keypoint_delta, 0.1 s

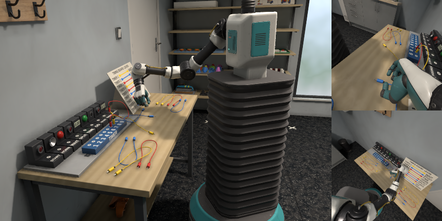R -119 518 1527, 41 91 -4, -21 5 -98, 10, tips 17 29 106, 18 65 107, 6 43 74, -10 40 65, -22 39 59. Base. Camera 1307, -1 34 94, 100 3 0

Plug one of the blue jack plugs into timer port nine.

R487509497500501493495499485t500499501i499502501m500500501r500500500l500500501 B500500500
